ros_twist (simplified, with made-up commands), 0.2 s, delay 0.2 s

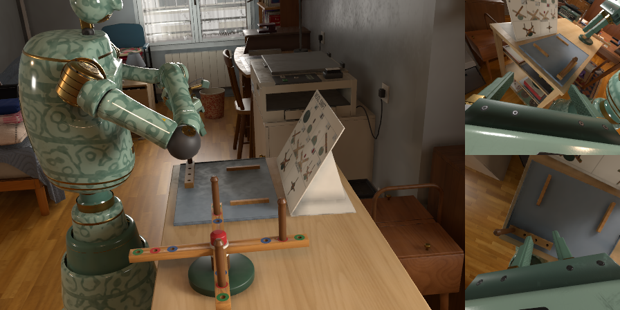R 375 -35 973, 29 17 -94, 53 -85 1, 40. L 355 307 947, 41 -78 -47, -85 -51 11, 110. Base. Camera 320 -1533 1486, 10 92 -38, 99 -13 -6

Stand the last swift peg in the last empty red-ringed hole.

right_twist: {linear: {x: -0.060, y: 0.193, z: -0.061}, angular: {x: -0.01, y: 0.00, z: 0.52}}
right_gripper: {position: 0.040}
left_twist: {linear: {x: 0.000, y: 0.000, z: 0.000}, angular: {x: 0.00, y: 0.00, z: 0.00}}
left_gripper: {position: 0.110}
cmd_vel: {linear: {x: 0.000, y: 0.000}, angular: {z: 0.00}}
